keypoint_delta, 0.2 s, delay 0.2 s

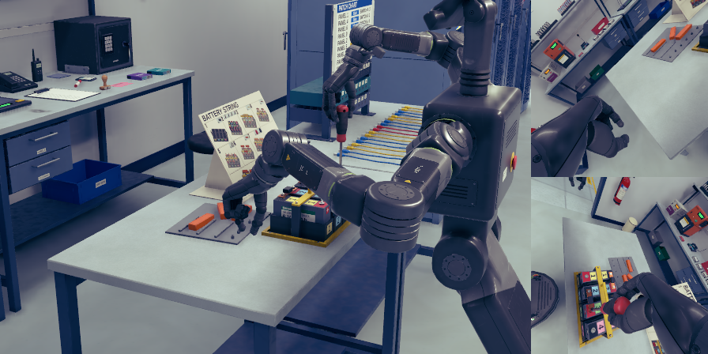R 215 475 1994, 16 99 5, -92 17 -35, 26, tips 17 29 126, 23 71 129, 2 69 129, -10 41 66, -22 39 60. L -36 591 1451, 0 100 0, 81 0 -58, 6, tips 16 -32 124, 16 -62 126, 6 -43 74, -10 -40 66, -22 -39 59. Base. Camera 792, 0 31 95, 100 0 0

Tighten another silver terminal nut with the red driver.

R503501499489502489515497505t500516496i499493499m500492498r500500499l500500500 L500500500503500498496500503t500500500i500500500m500500500r500500500l500500499 B500500500
